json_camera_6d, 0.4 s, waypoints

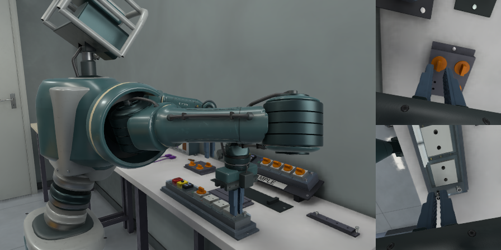R 129 226 785, 2 98 19, 82 -12 56, 8. L 95 131 1287, 2 98 18, -83 12 -54, 18. Base. Camera 1288, -1 -98 -18
{"right": {"position": [0.129, 0.226, 0.785], "rotation": [-0.574, -0.146, 0.806, 0.819, -0.121, 0.561], "gripper": 0.008}, "left": {"position": [0.095, 0.131, 1.287], "rotation": [0.552, 0.143, -0.822, -0.834, 0.116, -0.540], "gripper": 0.018}, "base": [0.000, 0.000, 0.000]}

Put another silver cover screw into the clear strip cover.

{"right": {"position": [0.129, 0.234, 0.786], "rotation": [-0.574, -0.146, 0.806, 0.819, -0.121, 0.561], "gripper": 0.000}, "left": {"position": [0.095, 0.131, 1.287], "rotation": [0.552, 0.143, -0.822, -0.834, 0.116, -0.540], "gripper": 0.018}, "base": [0.000, 0.000, 0.000]}
